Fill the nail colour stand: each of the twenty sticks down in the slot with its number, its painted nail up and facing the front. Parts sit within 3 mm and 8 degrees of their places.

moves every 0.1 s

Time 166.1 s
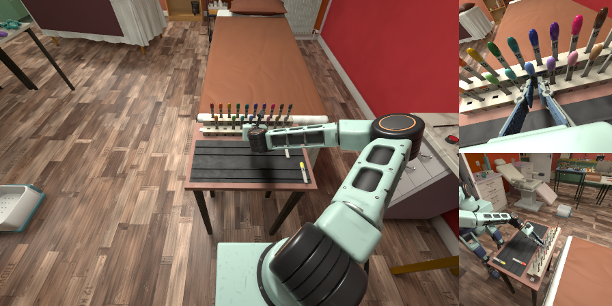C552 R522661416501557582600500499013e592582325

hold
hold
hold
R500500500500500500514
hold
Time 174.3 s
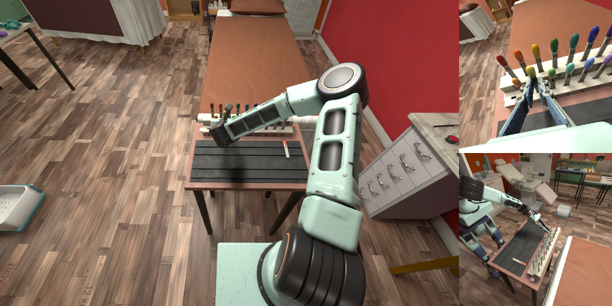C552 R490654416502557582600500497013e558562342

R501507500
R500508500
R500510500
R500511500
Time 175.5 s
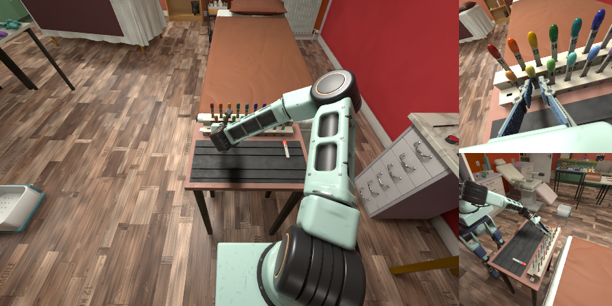C552 R491660416503558582600500497025e557567343

hold
hold
hold
R500499498
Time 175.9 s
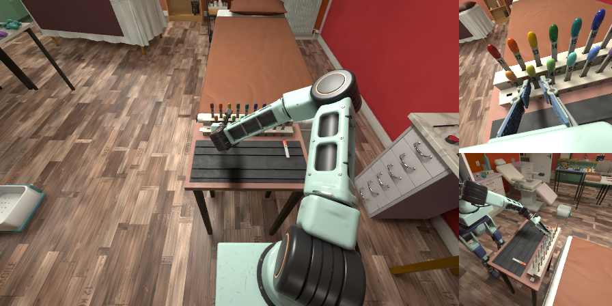C552 R491660416503558582600500497027e557567343

R500498494499500500500
R503496488495500500500
R506493483488500500500
R514493481484500500500
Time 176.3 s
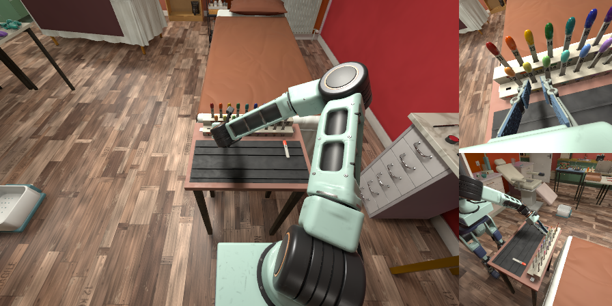C552 R492658410502567574600500497027e559561341

R525496483481500500500
R536500485480499500500e525473477
R544501487480500500500e528476475
R547501488481500501500e526482476
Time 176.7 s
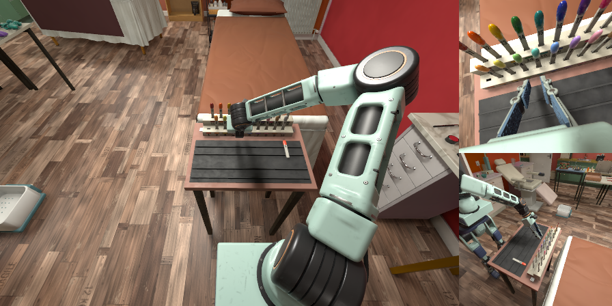C552 R509657404502585552600499497027e569550332

R548501489481500501500e523488479
R548502489481500500500e523497483
R548503489480500500500e523507487
R548504488480500500500e522514491
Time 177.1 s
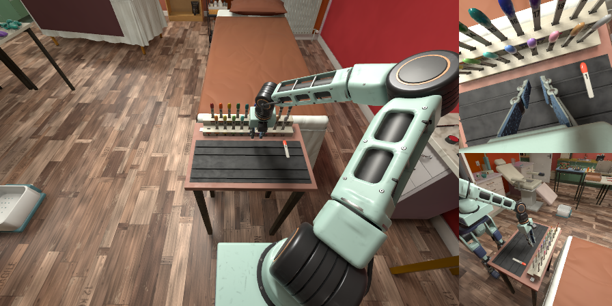C552 R530658399501597526600500497027e580548324

R548503488480500500500e520518494
R547504488481499500500e515519498
R548505488480499500500e511522502
R546508489480500500500
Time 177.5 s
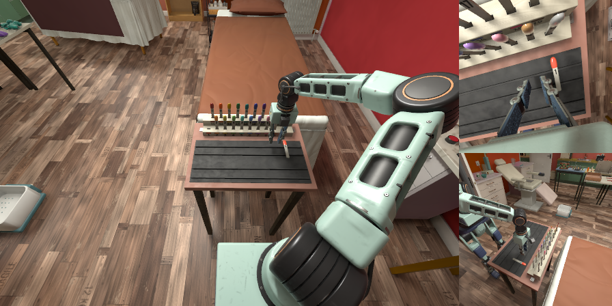C552 R550660394499600497600501498027e587556322

R542511491481500499500
R532513493482499499500
R520511496484499499500
R510508499489500499500
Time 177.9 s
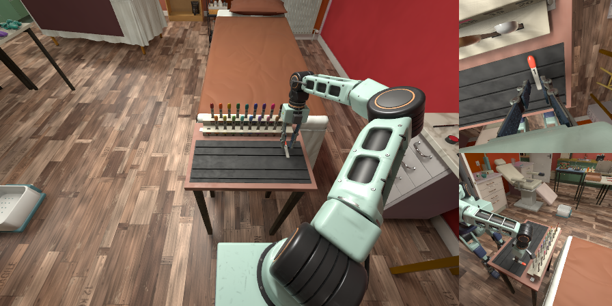C552 R562665391499596472600501499027e584567329

R504505499
hold
R500500500
hold
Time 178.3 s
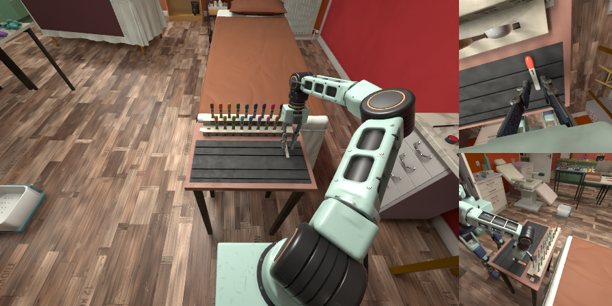C552 R563666391499595470600500498027e582570331

hold
hold
R499506501
R499512501
R500513500
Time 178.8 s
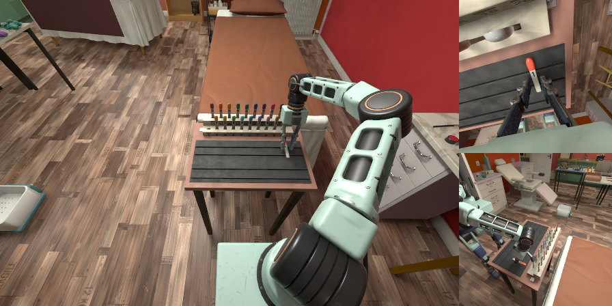C552 R563668391500596470600500498027e582571332

R500509500501500500482
R500505500
R500503500
hold
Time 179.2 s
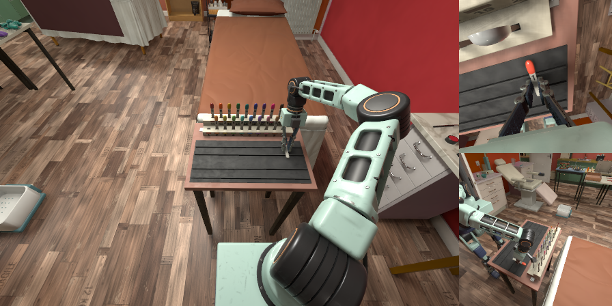C552 R563671391500596471600500498013e582572332

hold
hold
R500496500502500500495
R498489500506500500500
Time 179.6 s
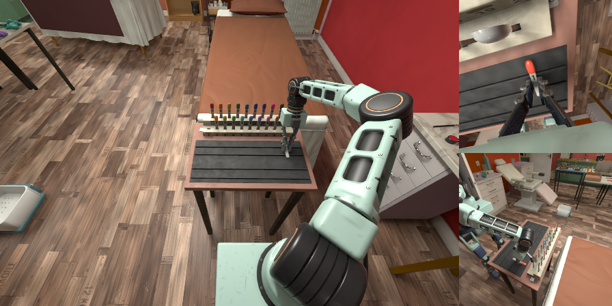C552 R562670391500596473600500498013e583571331

R491480501511500500500
R481475503515500500500
R469477507517500501500e508470481
R460484509517500501500e501476488
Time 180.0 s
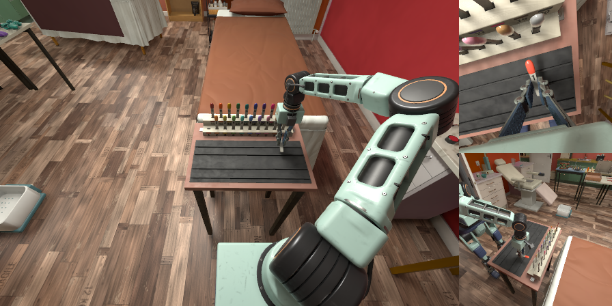C552 R553660394500600496600500498013e587558323

R455489511517500501500e495478494
R452490511518500500500e489478498
R451491511518500500500
R452491511517500500500
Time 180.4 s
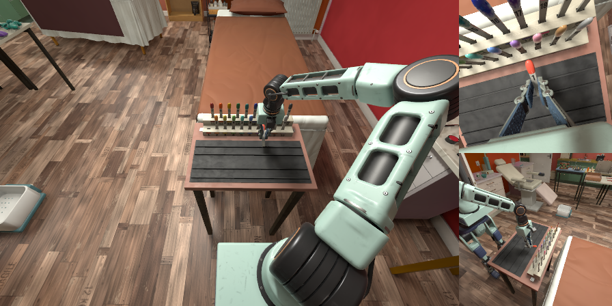C552 R532656398501597522600499498013e582549322

R454491511517500501500
R454492509518500501500e475484508
R453493509518500500500e473489511
R452494509517500500500e472497515
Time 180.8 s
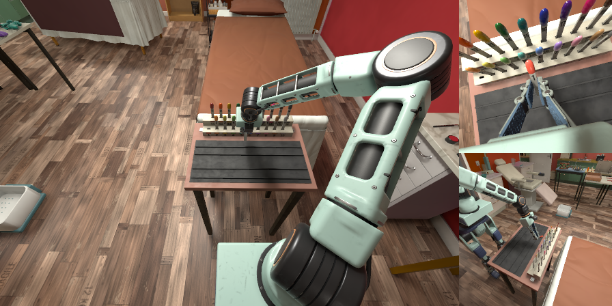C552 R511653403501588547600500498013e571542326

R453495509517501500500e473505518
R454496509518501500500e473512521
R452496509518500501500e471518524
R452497510518500501500e468521524
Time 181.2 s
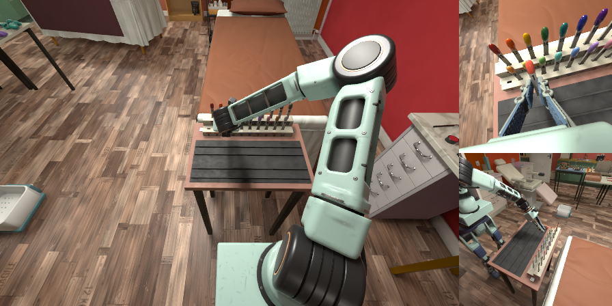C552 R491651406502573568600500498013e559546335

R454498513518500500500e463526524
R455499516518500500500e461528522
R462500518518500500500e463530519
R472501518518500500500
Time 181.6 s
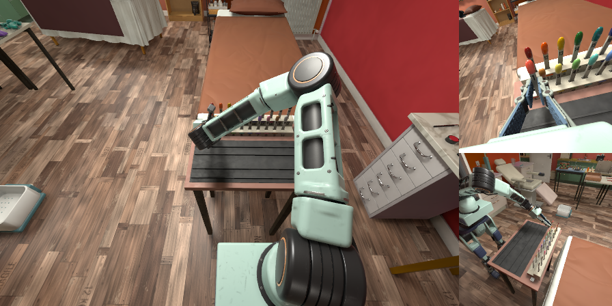C552 R473651413502553585600500497013e542558345

R484503514518500500500
R493505509517500500500
R498507504514500500500
R500509501510500500500
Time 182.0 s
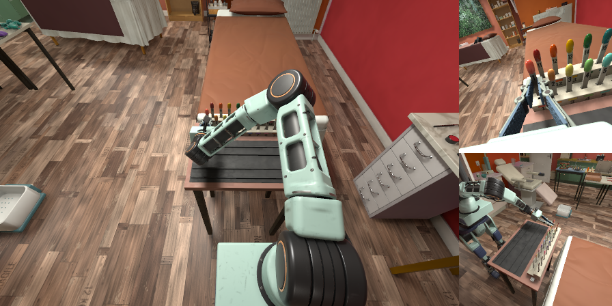C552 R470653417502532595600501497013e533569349

R501508500506500499500
R500506500
R500503500500500500500
R501502500
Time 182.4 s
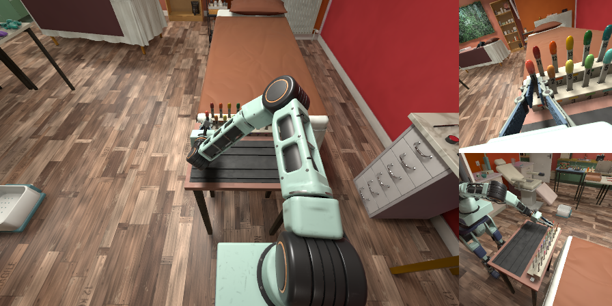C552 R470655417502529596600500497013e531573349

hold
hold
hold
R500501500
R500503499500500499500
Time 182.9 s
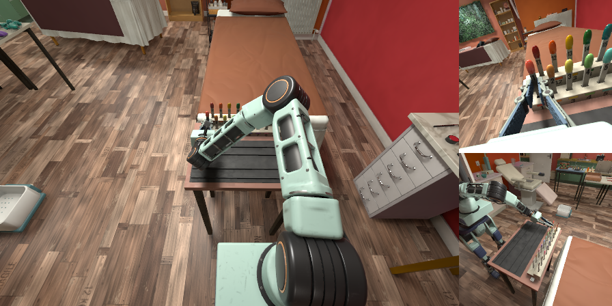C552 R470656417502529596600500497013e531573349

R500506499
R500508500
R500510500
R499511500
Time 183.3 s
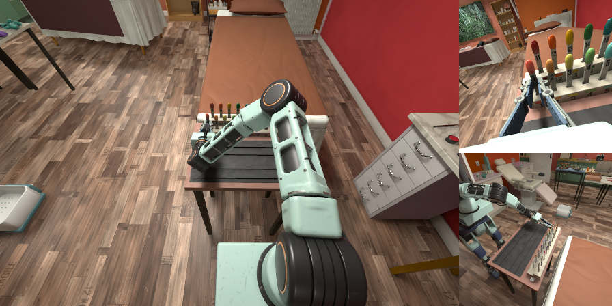C552 R470659417503529596600500497013e530576350

R500509500
R500505499
R500503499
hold
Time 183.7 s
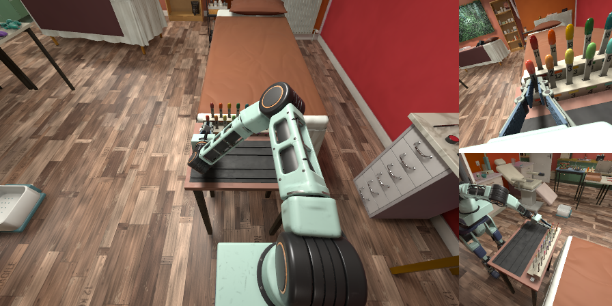C552 R470661417503529596600500497013e530578350

hold
hold
R500500500500500500514
hold
hold
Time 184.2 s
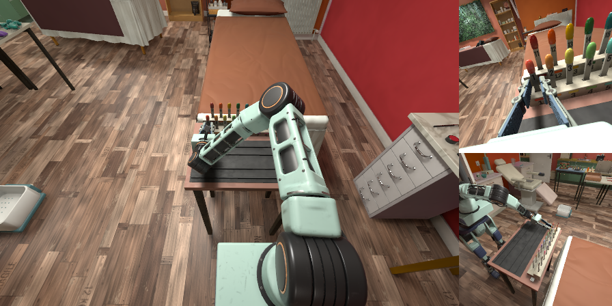C552 R470661417503529596600500497027e529578350

R500500500
R500500498
R500499496
R500495492
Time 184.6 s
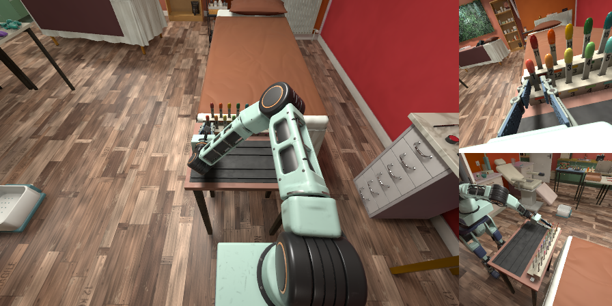C552 R470661415503529596600500498027e530578350

R500490487
R500482483
R500473480
R500466479500500500533
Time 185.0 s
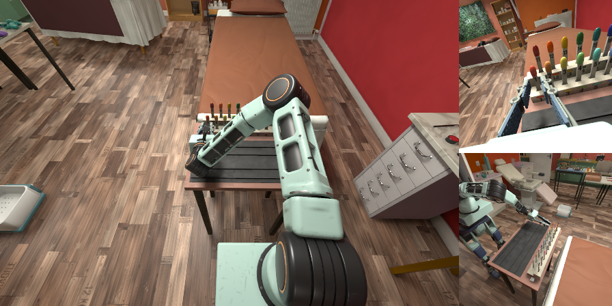C552 R470652407502529596600500498027e531572349

R500463478
R500465479
R500468481
R500474486
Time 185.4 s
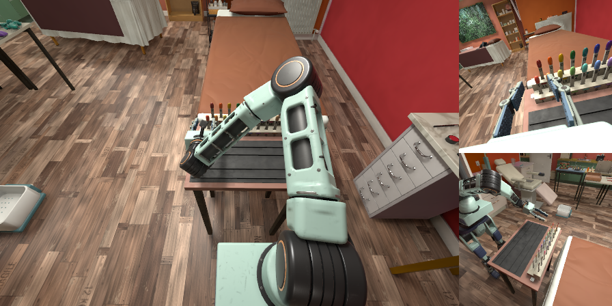C552 R470637398502529596600500498060e534561346

R500483491
R499492496
R500497499
hold
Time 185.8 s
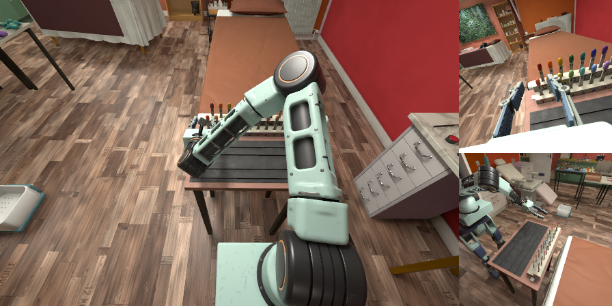C552 R470634397502529596600500498060e534557345

hold
hold
hold
hold
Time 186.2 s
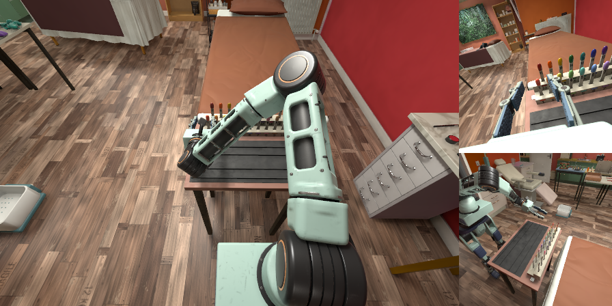C552 R470634397502529596600500498060e534557345

hold
hold
hold
hold
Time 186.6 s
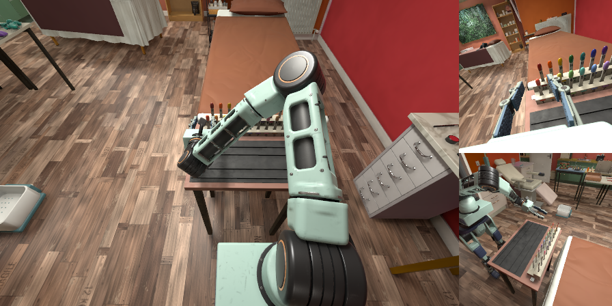C552 R470634397502529596600500498060e534557345

done
